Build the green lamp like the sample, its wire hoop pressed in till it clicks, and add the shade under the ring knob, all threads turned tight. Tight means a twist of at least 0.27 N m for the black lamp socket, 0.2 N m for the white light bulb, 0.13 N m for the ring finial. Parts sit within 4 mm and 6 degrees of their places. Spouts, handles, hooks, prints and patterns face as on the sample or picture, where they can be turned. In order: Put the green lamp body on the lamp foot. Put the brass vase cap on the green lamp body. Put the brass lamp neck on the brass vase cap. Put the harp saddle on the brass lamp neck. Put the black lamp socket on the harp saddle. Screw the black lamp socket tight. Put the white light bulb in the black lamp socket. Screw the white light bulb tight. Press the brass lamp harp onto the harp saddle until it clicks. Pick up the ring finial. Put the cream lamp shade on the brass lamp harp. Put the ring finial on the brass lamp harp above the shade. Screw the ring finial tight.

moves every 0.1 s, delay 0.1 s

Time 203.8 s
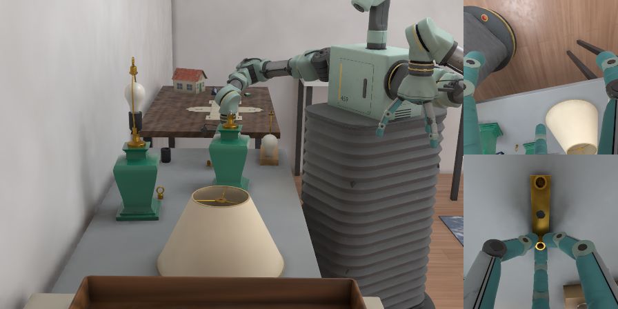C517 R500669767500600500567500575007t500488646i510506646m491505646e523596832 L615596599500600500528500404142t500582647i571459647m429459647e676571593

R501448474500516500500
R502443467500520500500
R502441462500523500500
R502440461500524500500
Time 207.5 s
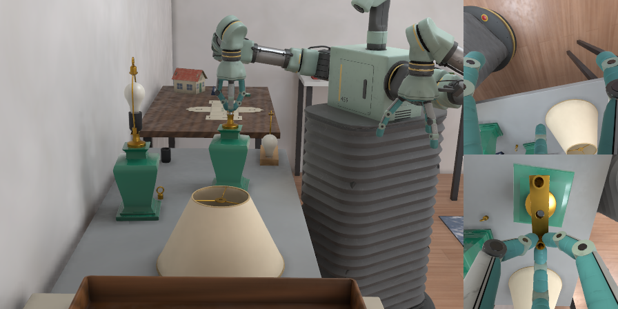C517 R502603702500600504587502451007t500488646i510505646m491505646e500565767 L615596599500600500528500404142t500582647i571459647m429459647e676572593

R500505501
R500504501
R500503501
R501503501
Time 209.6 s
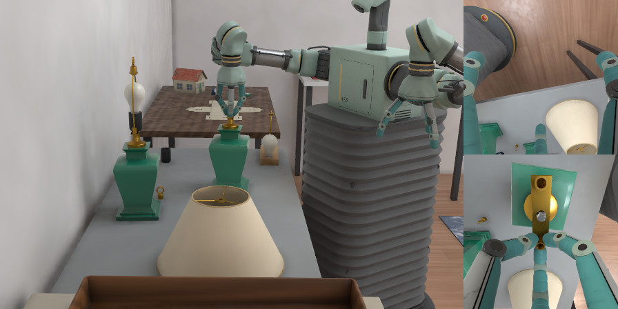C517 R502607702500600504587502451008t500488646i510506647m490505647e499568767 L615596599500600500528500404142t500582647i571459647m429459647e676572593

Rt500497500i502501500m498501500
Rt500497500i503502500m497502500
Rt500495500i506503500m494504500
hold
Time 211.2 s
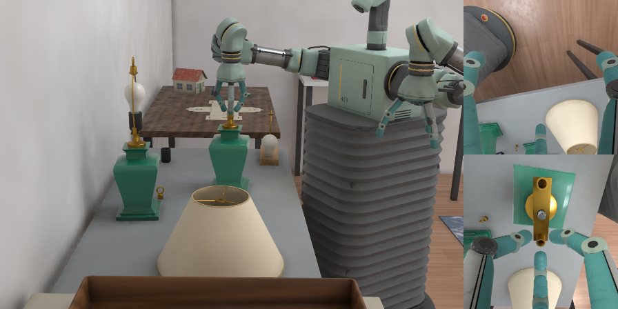C517 R501603703500600504588502452032t500476647i520511646m479512646e500565768 L615596599500600500528500404142t500582647i571459647m429459647e676572593

R468484543499471499500
R464503549499468499500
R464520549499467500500
R465533548500468500500
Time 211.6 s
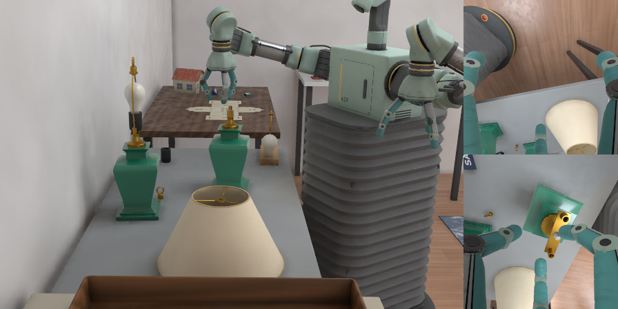C517 R492597715500600503598501478055t500464647i530517647m470518646e501559780 L615596599500600500528500404142t500582647i571459647m429459647e676572593

R466537546500468500500
R466538546500468500500
R466538546500469499500
R466538546500469499500
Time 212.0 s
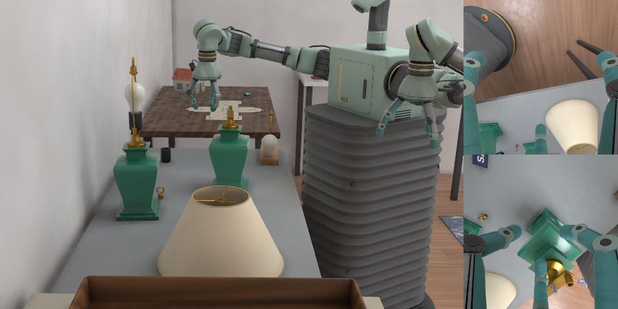C517 R481609730499600503599501515055t500464647i530518647m469518646e502564794 L615596599500600500528500404142t500582647i571459647m429459647e676572593

R467539546500469499500
R466538546499468500500
R467538546499468500500
R467538546499469500500
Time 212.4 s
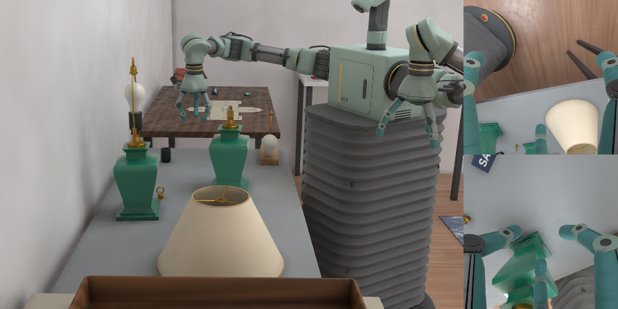C517 R469622745499600502588499548055t500464647i530518647m469518646e505570805 L615596599500600500528500404142t500582647i571459647m429459647e676572593

R467538545500469500500
R466538545500469500500
R466538545500468500500
R466538545499469500500
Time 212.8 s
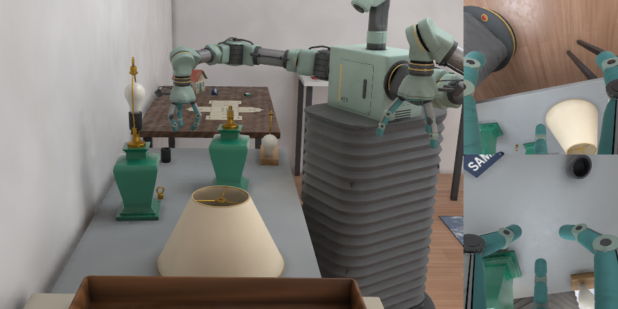C517 R458635759500600501565499576055t500464647i530518647m469518646e507575810 L615596599500600500528500404142t500582647i571459647m429459647e676572593

R467537545499469500500
R470534541500471500500
R474529536500475500500
R480522528500481501500
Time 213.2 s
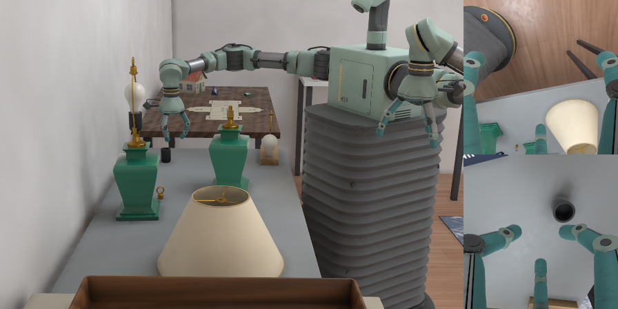C517 R447648774500600500535500594055t500464647i530518647m469518646e507580811 L615596599500600500528500404142t500582647i571459647m429459647e676572593

R486515520500486501500
R493507511
hold
hold
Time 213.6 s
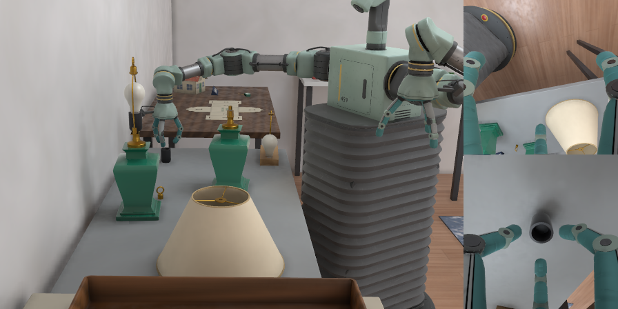C517 R441654782500600500517500599055t500464647i530518647m469518646e506583809 L615596599500600500528500404142t500582647i571459647m429459647e676572593

R501499500
hold
R501499500
hold
hold
R501498499
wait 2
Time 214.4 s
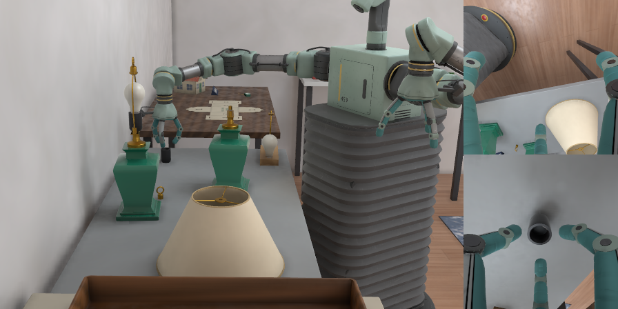C517 R441655782500600500517500599055t500464647i530518647m469518646e506583808 L615596599500600500528500404142t500582647i571459647m429459647e676572593

R502505499t500502500i497498500m503499500
R502513499t500511497i486492495m513492496
R502522499t500503499i496498499m503498499
R501526500t500512497i485492495m514491495
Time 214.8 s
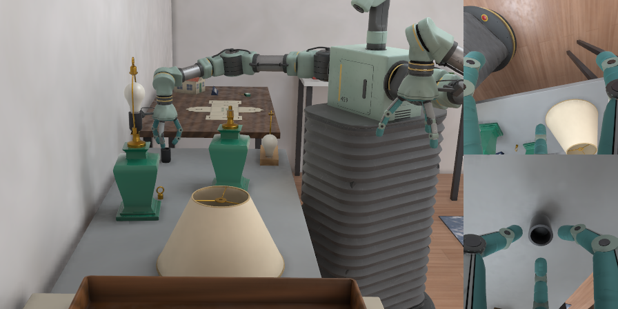C517 R441656782500600500517500599048t500467646i527515646m473516646e506584808 L615596599500600500528500404142t500582647i571459647m429459647e676572593

R501524500t500497501i506503502m495503502
R501518500t500497502
R501512500t500494502i508505503m493505503
Rt500498501m497502501
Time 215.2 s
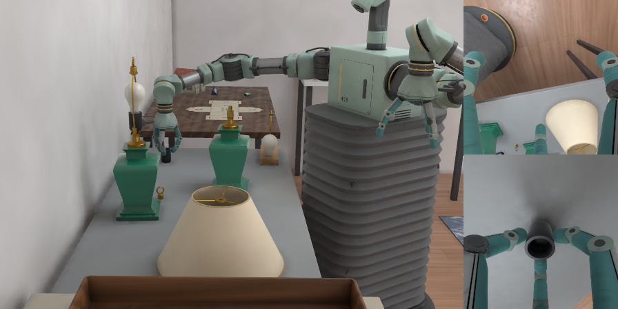C517 R441664781500600500517500599042t500470646i525514645m475514645e505588806 L615596599500600500528500404142t500582647i571459647m429459647e676572593

Ri501501500
Rt500504500i496498500m503498500
Rt500505500m504498500
Rt500505500i496498500m504498500
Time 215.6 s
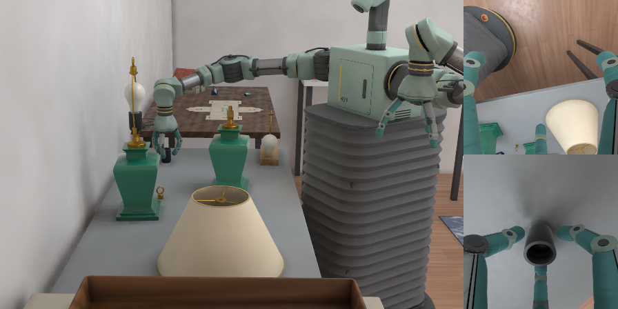C517 R441666781500600500517500599048t500469647i528516647m472516646e505589806 L615596599500600500528500404142t500582647i571459647m429459647e676572593

Rt500505500i496497500m504498500
Rt500505500i496497500m504498500
Rt500505500i496497500m504497500
Rt500499500i495498500m500499500
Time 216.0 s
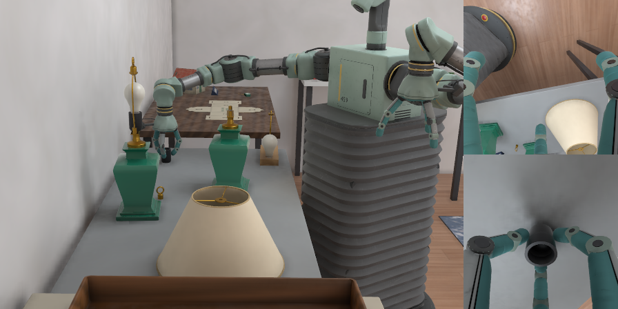C517 R441666781500600500517500599036t500475647i523513647m477514647e505589806 L615596599500600500528500404142t500582647i571459647m429459647e676572593

Rt500506498i493496497m507496497
Rt500516493i481489490m520489490
Rt500521490i477487486m525486486
Rt500519491i478487487
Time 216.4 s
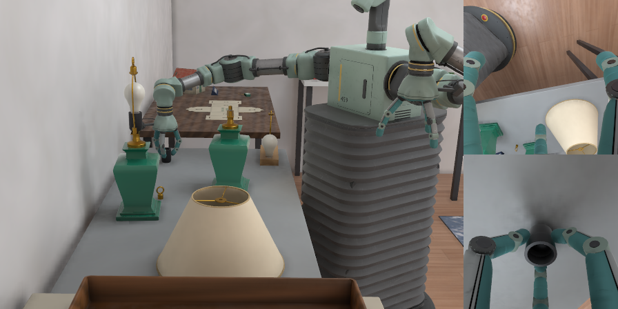C517 R441666781500600500517500599032t500476647i520512646m478513646e505589806 L615596599500600500528500404142t500582647i571459647m429459647e676572593

Rm523487487
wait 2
R502492499499499500500
R503484498499498500500
R509472492500492500500
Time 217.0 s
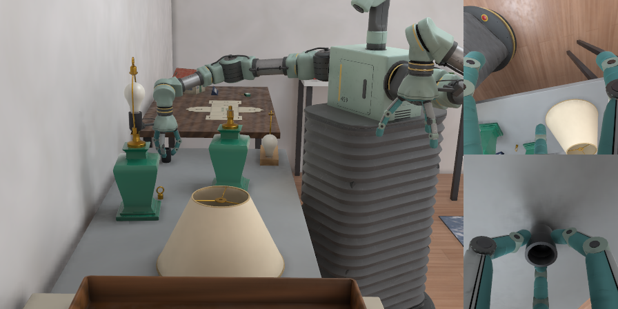C517 R441666781500600500516500599031t500477646i520512646m479513646e505589806 L615596599500600500528500404142t500582647i571459647m429459647e676572593

R515464484500486500500
R524457474500477500500
R530454467500472500500
R534453463500468500500
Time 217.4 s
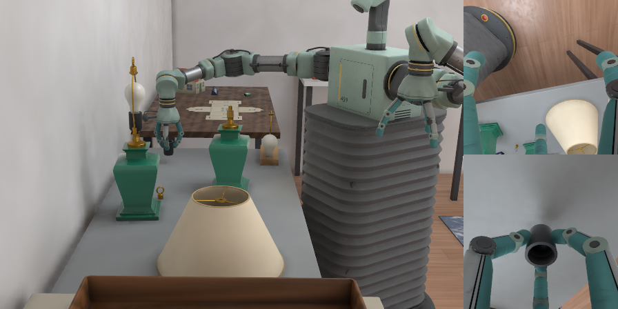C517 R445656777500600500503500600031t500477646i520512646m479513646e506583810 L615596599500600500528500404142t500582647i571459647m429459647e676572593

R535452462500467499500t500519491i477486486m524486486
R535452462500466499500t500520490i476485485m526485485
R535453462500466499500t500523488i473483482m529483482
R535453461500466500500t500525486i470482479m531482479
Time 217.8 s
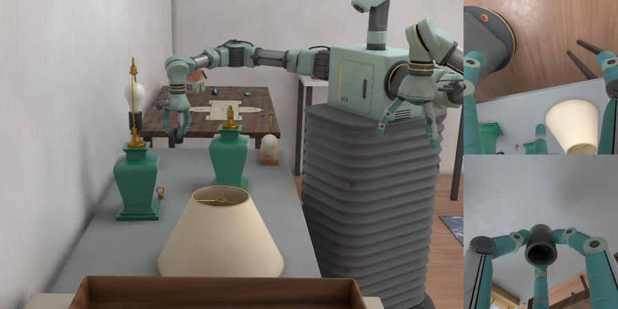C517 R456640764500600500467500594031t500477646i520511646m479513646e508575812 L615596599500600500528500404142t500582647i571459647m429459647e676572593

R535453461500467500500
R535453462500467500500t500525487
R535453462500467499500
R535453462500466499500
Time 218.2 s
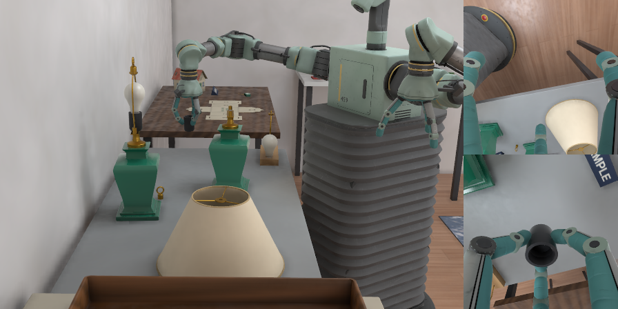C517 R467625751499600500434500575030t500478646i520511646m479513646e507567810 L615596599500600500528500404142t500582647i571459647m429459647e676572593

R535452462500466500500
R535452462500466500500
R535453462500467500500
R535453462500467500500
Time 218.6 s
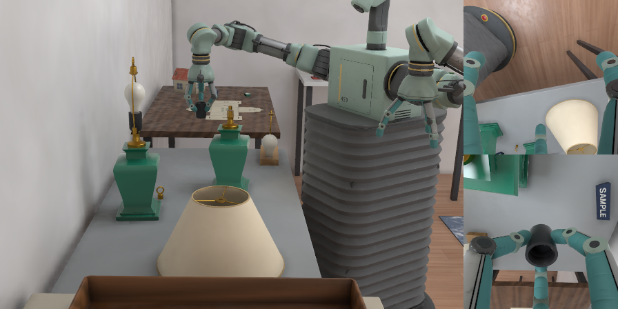C517 R478610738499600500410500544030t500478646i520511646m479513646e507557803 L615596599500600500528500404142t500582647i571459647m429459647e676572593

R535454462500466500500
R536457461500465499500
R536464460500465499500
R535483463500467499500
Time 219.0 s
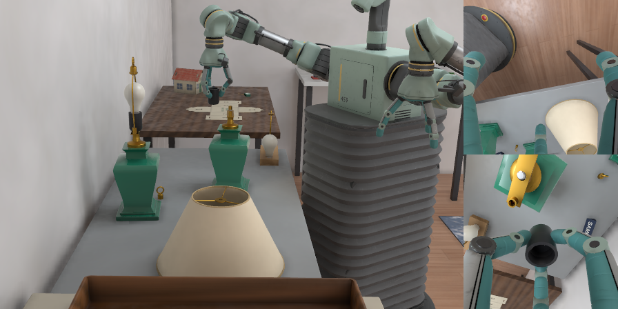C517 R489595725499600500400499506030t500478646i520511646m479513646e507546793 L615596599500600500528500404142t500582647i571459647m429459647e676572593

R531502467500471500500
R524513476499477500500
R516514484499485500500
R509509492499492500500
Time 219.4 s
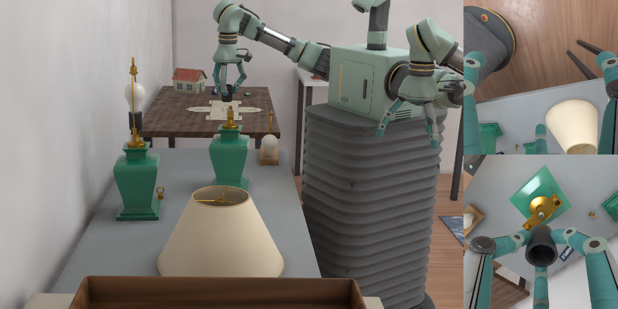C517 R500593713500600501404500472030t500478646i520511646m479513646e507542783 L615596599500600500528500404142t500582647i571459647m429459647e676572593

hold
hold
hold
hold
